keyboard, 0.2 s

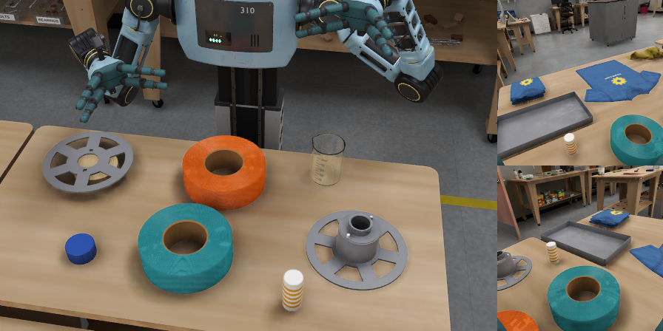R -267 779 1048, 52 7 -85, -85 7 -52, 112, tips 19 -95 113, 19 94 113, -19 94 113, -19 -94 113. L 168 615 1017, -54 7 -84, -83 11 55, 112, tips 19 95 113, 19 -94 113, -19 -94 113, -19 94 113. Base. Camera 1089, 0 68 73, 100 1 0

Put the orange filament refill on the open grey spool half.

L> d1 B -10 49 0.0
